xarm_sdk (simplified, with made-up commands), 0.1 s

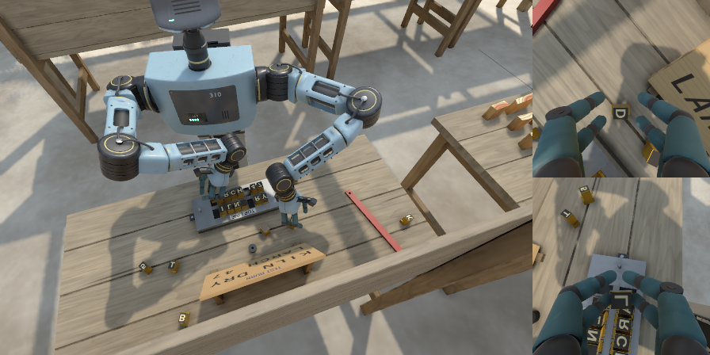R 295 -41 977, 20 -51 -84, -93 -36 0, 6, tips 19 -13 128, 19 9 127, -19 20 130, -19 -20 131. L 403 265 943, 16 30 -94, 88 -48 0, 42, tips 19 29 131, 19 -29 131, -19 -29 131, -19 29 131. Base. Camera 780 124 1791, -54 5 -84, 11 99 -1
right.set_servo_cartesian([294.8, -41.2, 977.5, -179.7, -33.2, -68.9])
right.set_gripper_position(48)
right.move_thumb(18.6, -13.3, 128.4)
right.move_index(18.6, 9.2, 126.8)
right.move_middle(-18.6, 19.8, 130.4)
right.move_ring(-18.6, -19.8, 130.5)
left.set_servo_cartesian([403.3, 264.8, 942.6, 180.0, -19.6, 61.6])
left.set_gripper_position(318)
left.move_thumb(18.6, 28.9, 131.2)
left.move_index(18.6, -29.1, 131.2)
left.move_middle(-18.6, -28.9, 131.0)
left.move_ring(-18.6, 28.9, 131.1)
base.move(0.0, 0.0, 0.0)

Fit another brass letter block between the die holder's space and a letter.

right.set_servo_cartesian([282.3, -49.1, 969.2, -180.3, -33.4, -77.5])
right.set_gripper_position(46)
right.move_thumb(18.6, -12.9, 128.9)
right.move_index(18.6, 8.4, 126.6)
right.move_middle(-18.6, 9.0, 127.0)
right.move_ring(-18.6, -8.9, 127.1)
left.set_servo_cartesian([403.2, 264.7, 942.6, 180.0, -19.7, 61.5])
left.set_gripper_position(317)
left.move_thumb(18.6, 29.0, 131.1)
left.move_index(18.6, -29.0, 131.6)
left.move_middle(-18.6, -29.3, 131.1)
left.move_ring(-18.6, 29.3, 131.2)
base.move(-0.1, 0.0, 0.0)
